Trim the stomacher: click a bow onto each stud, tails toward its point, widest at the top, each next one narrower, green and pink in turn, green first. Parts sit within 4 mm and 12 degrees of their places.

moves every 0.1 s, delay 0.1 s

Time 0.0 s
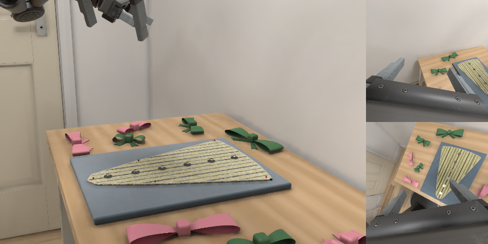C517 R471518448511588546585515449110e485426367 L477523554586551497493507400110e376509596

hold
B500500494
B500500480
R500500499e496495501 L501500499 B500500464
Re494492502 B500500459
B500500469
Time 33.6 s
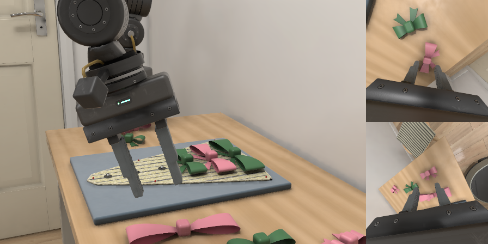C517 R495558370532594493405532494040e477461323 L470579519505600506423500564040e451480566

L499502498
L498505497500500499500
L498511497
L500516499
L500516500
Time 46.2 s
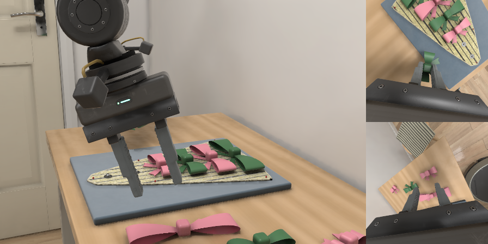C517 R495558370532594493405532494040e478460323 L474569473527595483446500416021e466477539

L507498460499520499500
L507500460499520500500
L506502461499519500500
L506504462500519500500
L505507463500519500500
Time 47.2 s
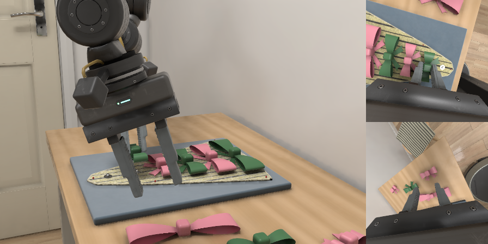C517 R495558370532594493405532494040e478460323 L480574439512594469407500463021e472483518

hold
hold
hold
L501507501
L501514501
L500516501
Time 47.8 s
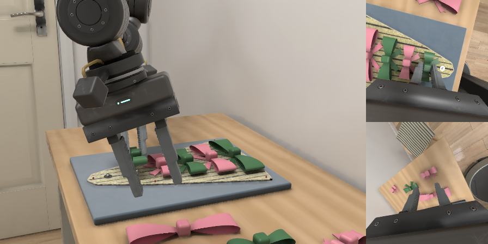C517 R495558370532594493405532494040e478460323 L480576439512594469407500464021e472485516

L500512501
L500509500
L500508500
hold
hold
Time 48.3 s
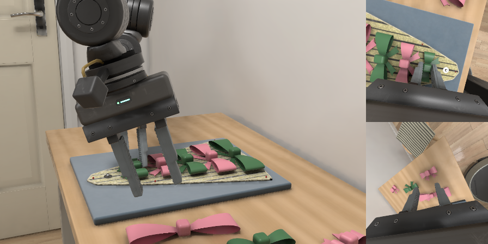C517 R495558370532594493405532494040e478460323 L480582439512594469407500464021e471489516

hold
L500502500
L500499501
hold
L500498501
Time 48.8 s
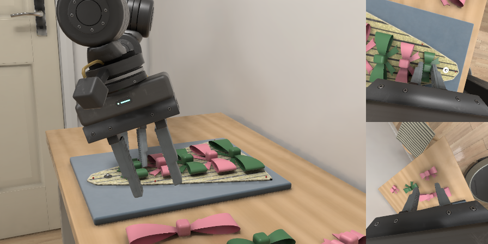C517 R495558370532594493405532494040e478460323 L480582439512594469407500464021e471489516

L500499501
hold
hold
L500499501500500499519
hold
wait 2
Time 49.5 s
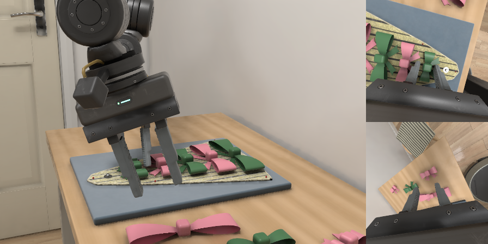C517 R495558370532594493405532494040e478460323 L480581440512595470407500463040e471489516

R502500500500501500500 L500498500
R513501503504506499500 L500486499
R526502506508511498500e496515492 L500472503
R538503508510515498500 L499466519500497499500
R546503510511516498500 L497469537501494499500
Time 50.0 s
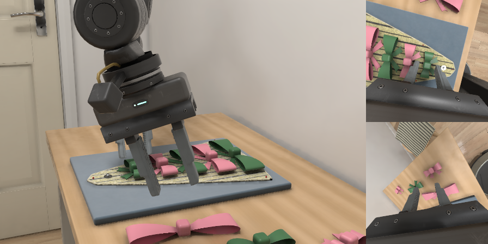C517 R502559372533594496406533506040e477462322 L480574441513594469407501463040e471485517

R550503512511516499500 L497473549501493498500
R550503513511516499500 L497475555501493498500
R549504512512516499500 L496478556501493498500e484477549
R549506511512516500500 L496479556502492498500e481476547
R549508511512515501500 L496482556502492498500e478480545
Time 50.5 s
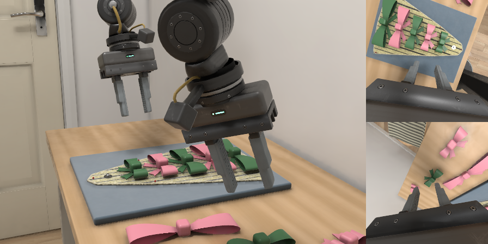C517 R527561377534594505413529539040e480468323 L478561466520594473412505452040e466472539

R549510511512516501500 L496484558502492498500e473483549
R549512512512516502500 L496487559502492499500e470487547
R547516511511516503500 L496488560503492499500e466489548
R544521510511515503500 L495492559503493499500e463494546
R540525509511515504500 L495495559503493499500e460496544
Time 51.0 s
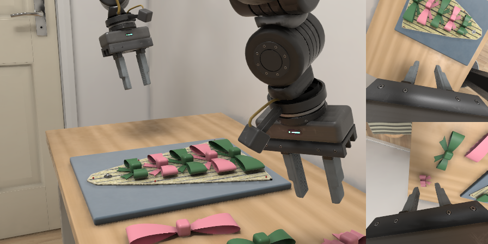C517 R552568383532594515426514566040e487476334 L475553496527594480420510440040e452464563

R530526508510514504500 L495502559503492499500e458501542
R520523506508513503500 L496507557502492499500
R509514503505508502500 L496514545502493499500
R504506502 L497516532503494499500
R501501500 L498511516
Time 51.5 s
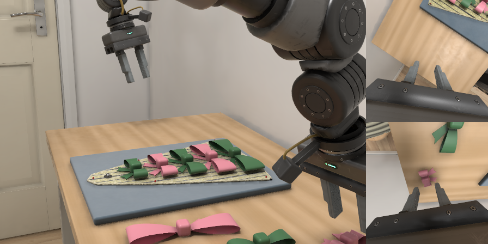C517 R563578386529593522441500581040e491487346 L473556523530594487429513431040e431466583

L500504506
hold
hold
hold
hold
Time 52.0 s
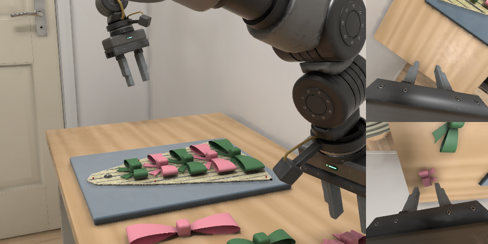C517 R563578386530593522441500580040e491488347 L472558526531594489430515430040e428469585

R500511499500499500500
R499520499500498500500
R498521500500498500500
R500513500500499499472
R500507500
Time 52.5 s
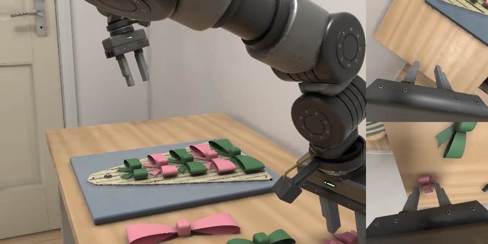C517 R563585386529593523439500579040e491491348 L473558526531594489430515430040e429469585

R500503500
R500501500
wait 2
R500499499
R500493499
R500484500
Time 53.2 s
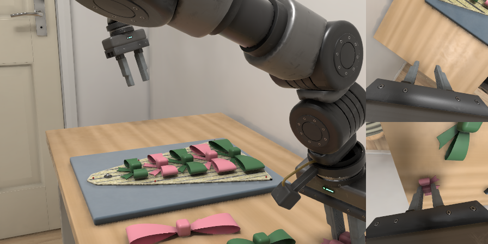C517 R563586386530593523439500579021e491493348 L472558526531594489430515430040e429469585

R500473501e502478495
R500468501e501476494
R500477500
hold
hold
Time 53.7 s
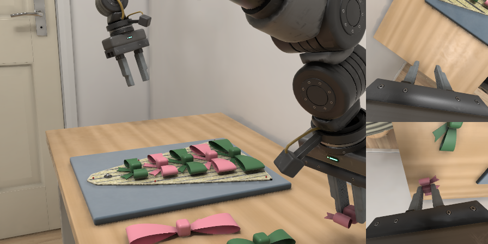C517 R563575386530593522439500579021e491485345 L472558526531594489430515430040e429469585

R500500500
hold
hold
R487495508500493500500
R472492516500486500500
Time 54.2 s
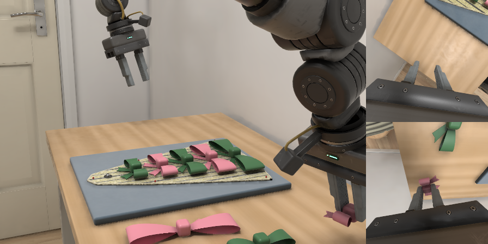C517 R563575386530593523439500579021e491484345 L472558526531594489430515430040e429469585

R459489523500482500500
R453490525500482501500
R450491527500481501500
R449493528500481501500e495491489 L500500500
R449494528501481501500e497492491
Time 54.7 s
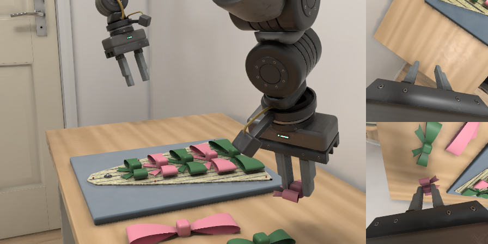C517 R543570397522593529419501558021e488480336 L472558526531594489430515430040e429469585

R449495528501481501500e498493495
R449497527500481501500
R448498527500481501500
R448499528500481501500
R449500528500481501500
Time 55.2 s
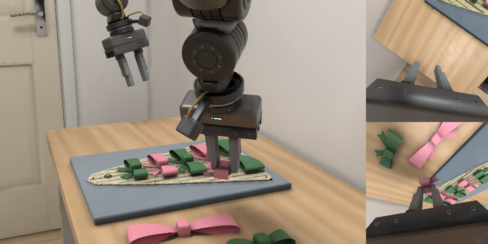C517 R517568410511593535404500529021e487477334 L472558525531594489430515430040e429469585

R449502527500481500500e507500514
R449503526501481500500e508501517
R449504526501481501500
R449506526500481501500
R449509526500481501500
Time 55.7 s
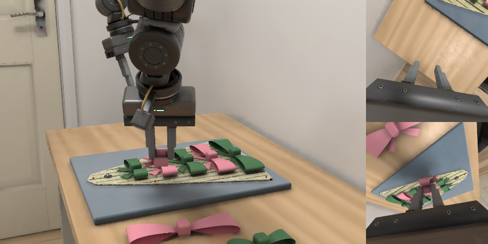C517 R490569424498593537400500495021e490478342 L472558526531594489430515430040e429469585

R452511526500481500500
R460512521500483500500
R470511515500486500500
R483508507500492501500
R494504502500497500500
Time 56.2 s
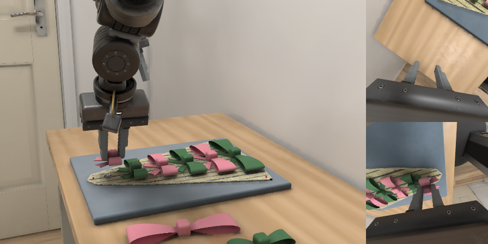C517 R467575435486593534407500463021e495485358 L472558526531594489430515430040e429469585

Re501498501
hold
hold
hold
hold
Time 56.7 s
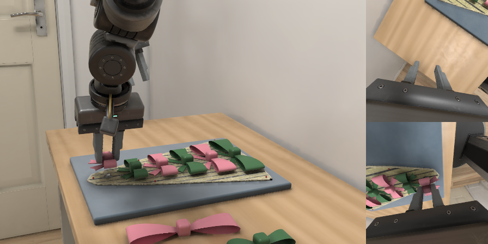C517 R467575435486593534407500462021e495485358 L473558526531594489430515430040e429469585

R501507499
R501513499
R500515500
R500512500
R500510500
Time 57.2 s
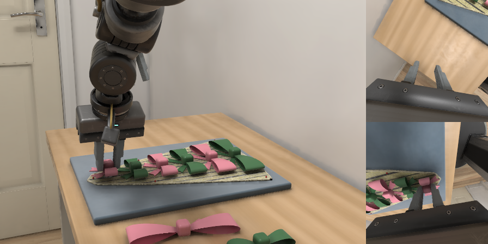C517 R467580435486593534407500462021e495489358 L473558526531594489430515430040e429469585

R500508499
R500505500
hold
hold
R501502500
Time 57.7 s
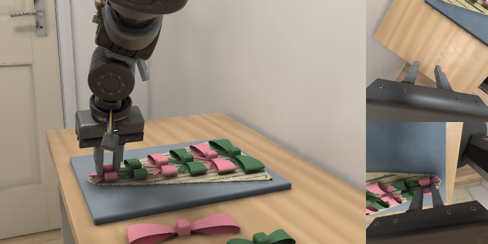C517 R467581435486593535407500462021e494490358 L472558525531594489430515430040e429469585

R500499500
hold
hold
hold
hold
hold
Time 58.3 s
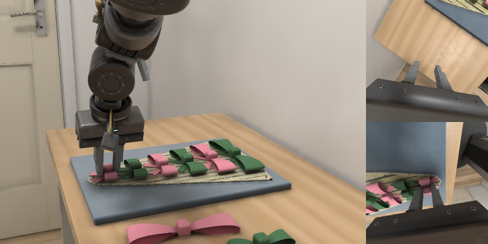C517 R467581435486593535407500462021e494490358 L472558526531594489430515430040e429469585

R500499500500499501519
hold
hold
hold
R500501500500500500500
hold
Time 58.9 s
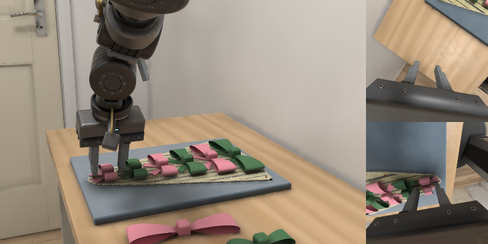C517 R467581435485593535408500462040e494490358 L472558526531594489430515430040e429469585

R500492499
R500478499
R501466496500502499500e501471496
R503461490501505497500e498467487
R506464479501508496500e494468475
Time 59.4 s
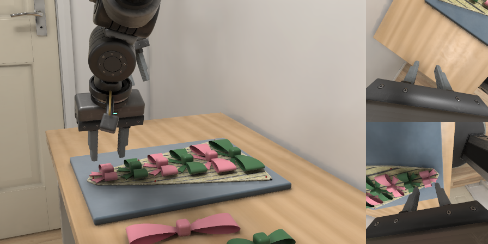C517 R467571434487593535407501464040e495484357 L473558526531594489430515430040e429469585

R508472468501510495500
R509480460501510495500
R510486455500510495500
R511490453499510495500
R511494453499510494500
